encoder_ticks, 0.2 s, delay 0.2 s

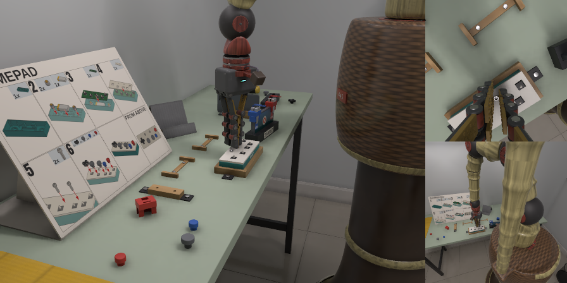R joints -4 28 49 93 0 10 61, 477 36 52, 0 0 -100, -84 -54 0, 8. Torso joints 394. Base. Camera 587 939 382, -6 -94 -35, -100 6 0
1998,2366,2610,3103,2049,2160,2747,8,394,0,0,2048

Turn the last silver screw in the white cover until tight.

1997,2358,2622,3102,2033,2161,3374,6,394,0,0,2048
